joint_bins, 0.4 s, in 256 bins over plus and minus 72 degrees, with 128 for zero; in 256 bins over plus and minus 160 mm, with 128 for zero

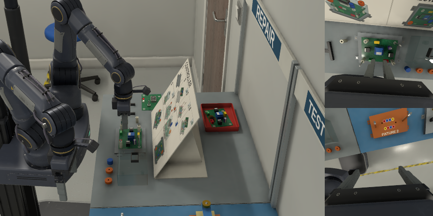R joints 30 -8 -13 96 -17 78 -41, 251 -497 1066, 0 0 -100, 0 -100 0, 110. L joints -71 38 -39 109 8 52 36, 343 -16 936, 0 -1 -100, 11 -99 1, 22. Torso joints 481. Base. Camera 596 -1494 2002, -6 83 -55, 100 7 0

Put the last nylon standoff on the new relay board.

128 128 128 128 128 128 128 255 140 119 119 138 122 121 110 50 128 128 128 128
